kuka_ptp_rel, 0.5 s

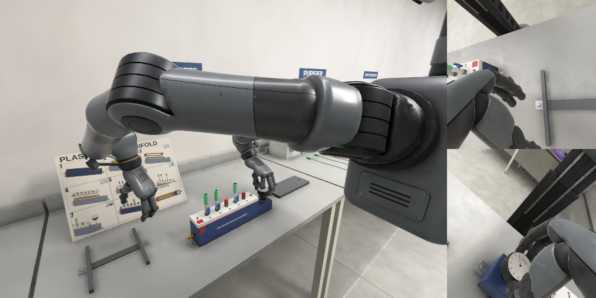R joints 81 13 -82 65 115 -100 -126, 480 51 89, 0 0 -100, -98 -22 0, 41, tips 16 19 124, 26 78 125, 6 76 125, -13 40 67. L joints 80 86 -110 65 -53 73 22, 526 516 132, 37 23 -90, 67 60 44, 72, tips 17 -2 124, 28 -91 125, 6 -91 125, -13 -41 67. Torso joints 726. Base. Camera -87 522 491, 84 -44 -30, -47 -88 -2

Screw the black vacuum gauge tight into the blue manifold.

R: PTP_REL {A1 -4.86, A2 19.55, A3 0.66, A4 21.85, A5 3.09, A6 32.94, A7 45.92}
R: GRIP(22.5)
R: SET_thumb({thumb_x 1.3, thumb_y 17.0, thumb_z -4.5})
R: SET_index({index_x -1.1, index_y -8.2, index_z -1.7})
R: SET_middle({middle_x 0.0, middle_y -7.6, middle_z -2.2})
R: SET_ring({ring_x 0.0, ring_y 0.1, ring_z -4.1})
L: PTP_REL {A1 -0.18, A2 -0.03, A3 -0.01, A4 -0.17, A5 0.16, A6 -0.07, A7 -0.25}
L: GRIP(72.2)
